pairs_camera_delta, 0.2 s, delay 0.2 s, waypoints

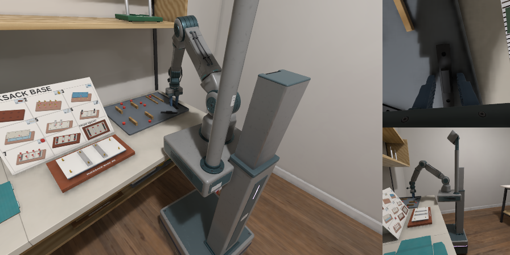R -125 -168 1247, -9 82 56, 83 -25 50, 34. Base. Camera 593, 8 -82 -56

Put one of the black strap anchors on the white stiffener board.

position x=+0 y=+2 z=+2 rotation rx=+0.2 ry=+0.2 rz=-0.4 grip=-34 | base forward=+0 left=+0 turn_left=+0.0
